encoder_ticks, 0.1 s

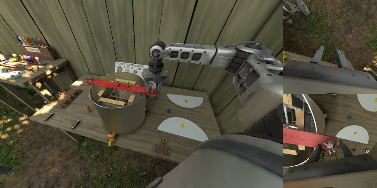R joints 86 60 -88 104 -92 89 -118, 435 -286 325, 0 0 -100, -31 -95 0, 56. L joints 72 70 -93 88 -96 70 -16, 425 422 200, -1 0 -100, 59 81 0, 40. Torso joints 475. Base. Head -28 44. Camera 113 -39 672, 64 -34 -69, -47 -88 0
3031,2736,1043,3237,1000,3062,703,56,2863,2841,993,3052,956,2848,1865,40,475,0,0,2048,1729,2548

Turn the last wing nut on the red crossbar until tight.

3031,2736,1043,3237,1000,3062,703,16,2863,2841,993,3052,956,2847,1865,40,475,0,0,2048,1729,2548
